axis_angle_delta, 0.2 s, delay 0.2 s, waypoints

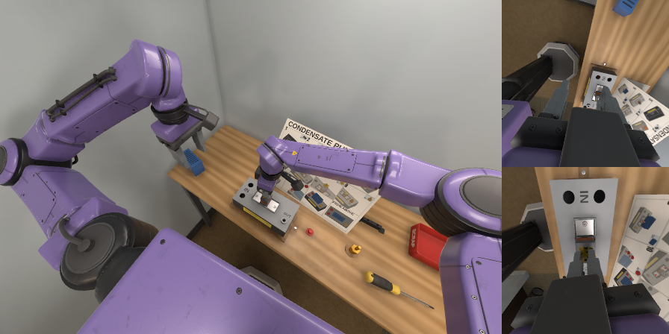R 401 111 156, 0 0 -100, 100 3 0, 12. L 310 306 352, 1 -2 -100, 100 -8 1, 56. Base. Camera 116 34 688, 54 27 -80, 45 -89 0

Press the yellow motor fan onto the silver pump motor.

right position: 0.1 0.1 -0.9; rotation: 0.70 0.47 0.53 0.3; gripper: 0.0
left position: 0.0 -0.1 0.0; rotation: 0.03 -0.19 -0.98 0.2
base: 0.0 0.0 0.0
